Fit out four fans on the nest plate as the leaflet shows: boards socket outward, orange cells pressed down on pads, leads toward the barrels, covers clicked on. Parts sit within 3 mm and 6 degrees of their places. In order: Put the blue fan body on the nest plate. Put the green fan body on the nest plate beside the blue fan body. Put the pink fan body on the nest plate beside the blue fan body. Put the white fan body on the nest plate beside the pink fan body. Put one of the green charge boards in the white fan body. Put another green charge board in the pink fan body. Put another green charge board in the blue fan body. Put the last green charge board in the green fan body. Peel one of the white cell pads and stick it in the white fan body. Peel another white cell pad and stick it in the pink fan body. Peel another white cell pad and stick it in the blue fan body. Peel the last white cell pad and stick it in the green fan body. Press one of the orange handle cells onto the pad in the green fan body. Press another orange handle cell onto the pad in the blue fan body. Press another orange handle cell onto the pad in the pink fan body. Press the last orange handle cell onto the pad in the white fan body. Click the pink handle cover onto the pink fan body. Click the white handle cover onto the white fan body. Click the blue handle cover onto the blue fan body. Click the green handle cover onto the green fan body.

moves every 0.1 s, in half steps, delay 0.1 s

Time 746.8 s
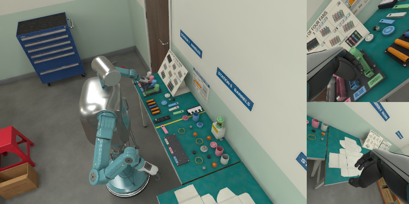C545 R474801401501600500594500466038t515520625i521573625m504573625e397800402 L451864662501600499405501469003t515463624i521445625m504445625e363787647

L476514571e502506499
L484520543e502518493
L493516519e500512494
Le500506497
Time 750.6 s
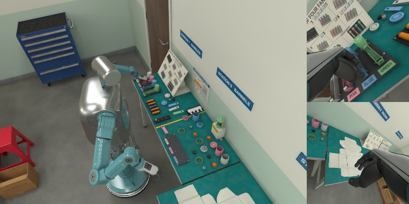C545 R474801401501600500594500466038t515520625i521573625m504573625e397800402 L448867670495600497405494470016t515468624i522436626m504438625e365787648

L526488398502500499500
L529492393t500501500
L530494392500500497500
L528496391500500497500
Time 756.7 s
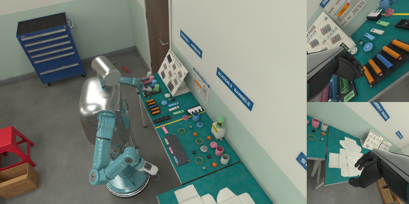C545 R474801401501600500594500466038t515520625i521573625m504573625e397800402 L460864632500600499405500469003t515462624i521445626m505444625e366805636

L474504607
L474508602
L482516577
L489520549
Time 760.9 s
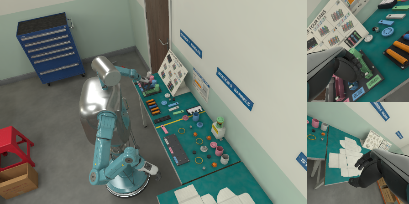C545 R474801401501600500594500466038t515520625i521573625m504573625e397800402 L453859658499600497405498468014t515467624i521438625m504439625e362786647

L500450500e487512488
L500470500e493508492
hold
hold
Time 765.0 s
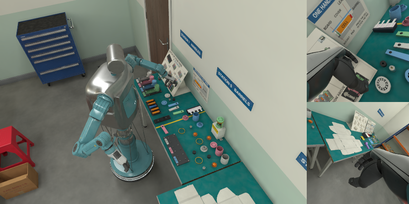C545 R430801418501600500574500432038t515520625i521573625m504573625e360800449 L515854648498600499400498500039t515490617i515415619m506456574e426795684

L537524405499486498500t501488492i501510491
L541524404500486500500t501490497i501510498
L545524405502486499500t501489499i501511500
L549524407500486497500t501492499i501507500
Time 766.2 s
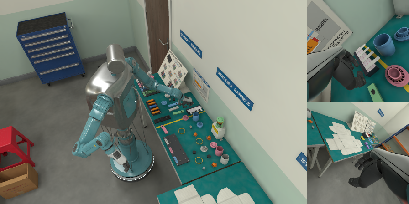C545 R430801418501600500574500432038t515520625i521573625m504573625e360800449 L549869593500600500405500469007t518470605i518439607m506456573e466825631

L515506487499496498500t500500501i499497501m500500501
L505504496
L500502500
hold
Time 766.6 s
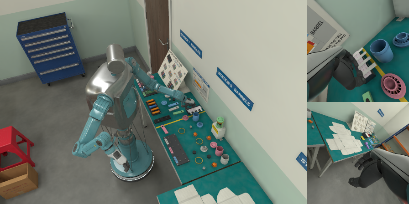C545 R430801418501600500574500432038t515520625i521573625m504573625e360800449 L552870590500600500406500466007t518469606i518437608m506457574e469824625

hold
L500504503
L498508504
L497512503
L497512503500502500500
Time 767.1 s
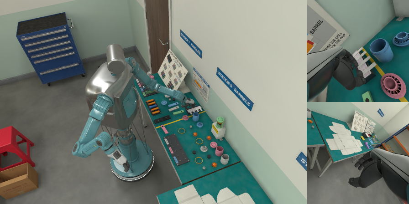C545 R430801418501600500574500432038t515520625i521573625m504573625e360800449 L552871590500600500406500466007t518469606i518437608m506457574e469824625

L498512501
L500512503
L498512501
L498510501
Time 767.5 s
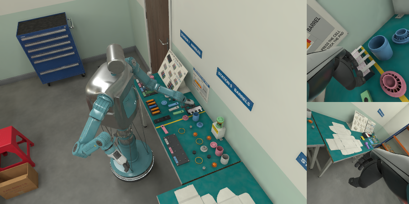C545 R430801418501600500574500432038t515520625i521573625m504573625e360800449 L551874590500600500406500467007t518469606i518437608m506457574e468824626

L498510501
L498512501
L498512501
L500512500
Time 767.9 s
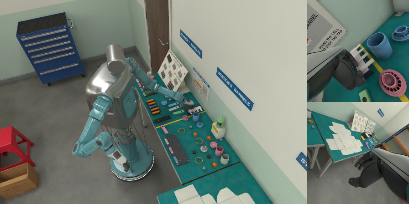C545 R430801418501600500574500432038t515520625i521573625m504573625e360800449 L551876591500600500406500467007t518469606i518437608m506457574e467825626

L500508500
L500500500
L499500498
hold
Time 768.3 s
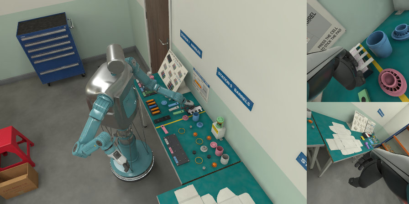C545 R430801418501600500574500432038t515520625i521573625m504573625e360800449 L551877591500600500406500467007t518469606i518437608m506457574e467825625

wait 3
Lt500498500i500502500
Lt500495500i501505500
hold
Li501505500
Lt500502500i500505500
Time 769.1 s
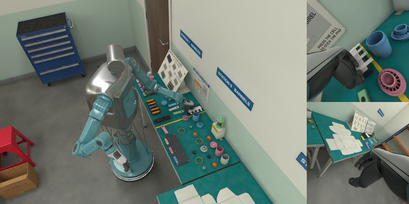C545 R430801418501600500574500432038t515520625i521573625m504573625e360800449 L551877591500600500406500467003t517467607i518440608m506457574e467825625

Li500505500
Li500505500
Li500505500
Lt500498499i500501499
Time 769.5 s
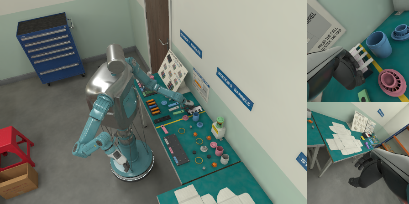C545 R430801418501600500574500432038t515520625i521573625m504573625e360800449 L551877591501600500406500467003t517468607i519445609m506457574e467825625

Lt501496498i501503497m500500497
hold
Lt501496499i501504498m500500497
Lt500497499m500500497
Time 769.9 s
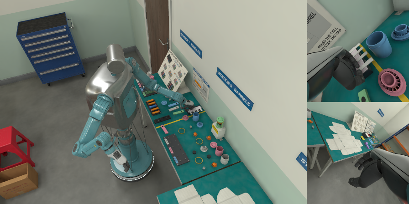C545 R430801418501600500574500432038t515520625i521573625m504573625e360800449 L551877591500600500406500467001t518466606i519444608m506457571e467825625

Lm500500497
Lm500500497
hold
Lm500500497
L500500500
L500494500
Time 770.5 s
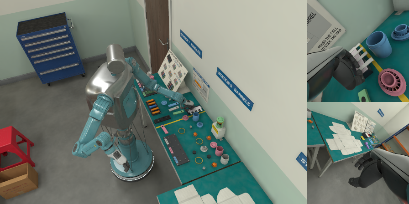C545 R430801418501600500574500432038t515520625i521573625m504573625e360800449 L551877591500600500406500467001t518466607i519444608m506456566e467825625

L500488500m500499499
L500482500
L498480501
L488478510500504500500
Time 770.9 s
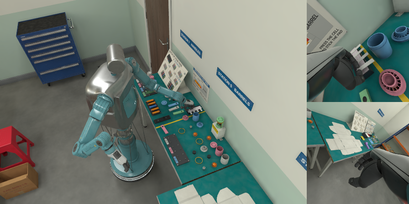C545 R430801418501600500574500432038t515520625i521573625m504573625e360800449 L551875591500600500406500467002t518466607i519444608m506456565e467825626

L471478525501508502500
L452480542503516500500
L437486552506526500500
L426494561506530500500
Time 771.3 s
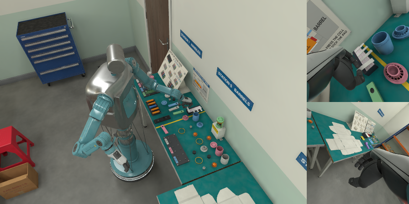C545 R430801418501600500574500432038t515520625i521573625m504573625e360800449 L543870597500600501403501476002t518466607i519444608m506456565e460826639

L419498565504532502500
L414498569504530502500e437464613
L414498569504528502500
L416500570504528502500
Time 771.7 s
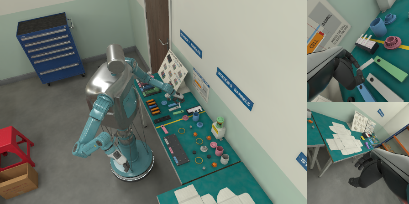C545 R430801418501600500574500432038t515520625i521573625m504573625e360801449 L528869609501600505400501496002t518466607i519444608m506456565e449822656

L416500570504528502500
L414500569506528500500
L416500568504528499500
L416500568504528499500
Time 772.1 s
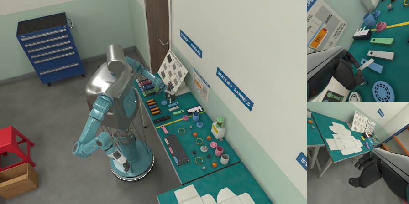C545 R430801418501600500574500432038t515520625i521573625m504573625e360801449 L507869626503600508402501519002t518466607i519444608m506456565e432801681

L414500569506528500500
L414500569506528500500
L416502568504526502500e419424520
L428502560504522502500e395472488
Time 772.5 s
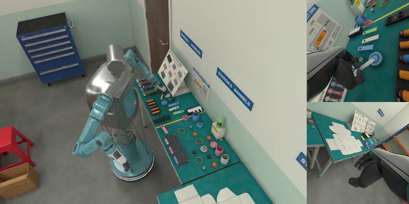C545 R430801418501600500574500432038t515520625i521573625m504573625e360801449 L489868640506599510408501540002t518466607i519444608m506456565e418782689

L447502551504518499500e378512463
L457500542503516497500e390528450
L459500541504516499500e406526446
L457500545504518499500e418522444
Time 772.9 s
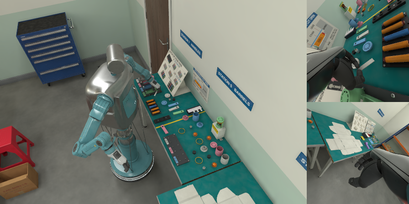C545 R430801418501600500574500432038t515520625i521573625m504573625e360801449 L479868650507599511413501550002t518466607i519444608m506456565e399784683

L454500551504520499500e433518447
L452500555502522499500e447512454
L448500569503526497500e457508460
L444500582503528497500e466516461
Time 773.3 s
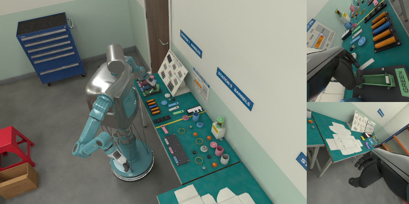C545 R430801418501600500574499432038t515520625i521573625m504573625e360800449 L468868662510599512423500563002t518466607i519444608m506456565e382787670

L445498592503528497500e481532463
L452498597503528497500e499542472
L461498602505528496500e522546489
L470498606505528496500e541544507
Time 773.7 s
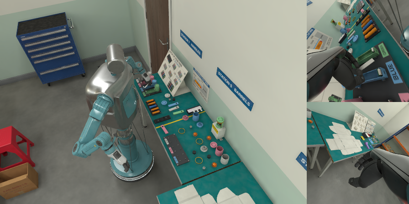C545 R430801418501600500574500432038t515520625i521573625m504573625e360800449 L457867682516598512437501578002t518466607i519444608m506456565e382795664

L474500607504530499500e558538524
L477502607504532499500e571518545
L481502601504530499500
L483504594504528499500
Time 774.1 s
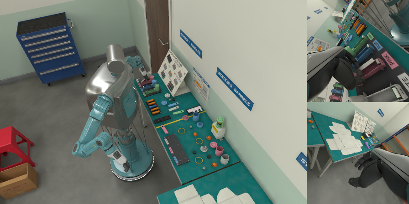C545 R430801418501600500574500432038t515520625i521573625m504573625e360801449 L452867702521597510453502588002t518466607i519444608m506456565e391800669

L488512571504520499500
L494520548503512500500
L497516524
hold
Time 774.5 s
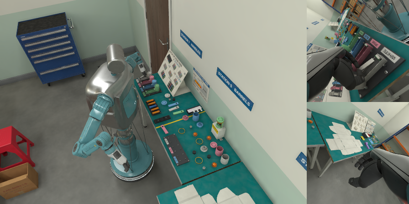C545 R430801418501600500574500432038t515520625i521573625m504573625e360800449 L449870717525597507467502594002t518466607i519444608m506456565e407798679

hold
hold
hold
L500502497501500502500
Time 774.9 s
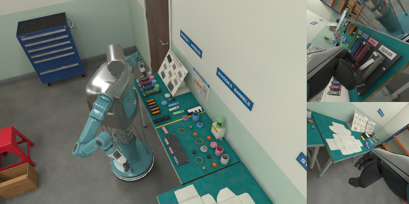C545 R430801418501600500574500432038t515520625i521573625m504573625e360800449 L449870717524597508467501594002t518466607i519444608m506456565e407798679

L501502492503500503500
L501504492
L502508496
L502510499
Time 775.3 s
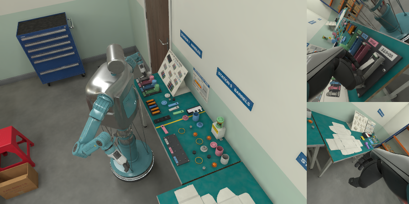C545 R430801418501600500574500432038t515520625i521573625m504573625e360800449 L449871716523597509467499594002t518466607i519444608m506456565e405798678

L500512500
L500512500t500496497i500504498
L500510500
L500510500
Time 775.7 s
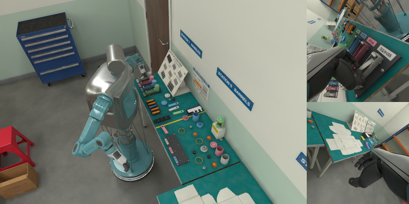C545 R430801418501600500574500432038t515520625i521573625m504573625e360800449 L449873716523597509467499594002t518466607i519444608m506456565e407799678

L500510500
L500508500
hold
hold
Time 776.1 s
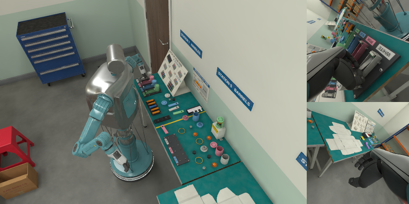C545 R430801418501600500574500432038t515520625i521573625m504573625e360800449 L449875716523597509467499594002t518466606i518443608m506456565e408800678

L500500500
hold
hold
hold
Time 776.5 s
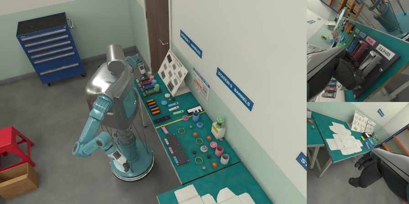C545 R430801418501600500574500432038t515520625i521573625m504573625e360800449 L449875716523597509467499594001t518466606i518443609m506456565e408800678

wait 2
Lt500498499i501503499
Lt500499500i500501500
Lt500501500i500499500
Lt500502500i499498500
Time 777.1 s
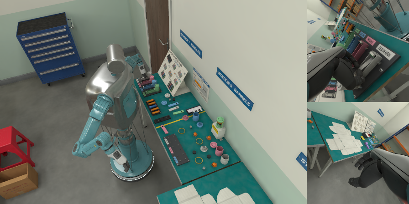C545 R430801418501600500574500432038t515520625i521573625m504573625e360800449 L449875716523597509467499594002t518466607i519444609m506456565e408800678

Lt500503500i499497500
Lt500503500i499496500
Li499496500
Lt500499500
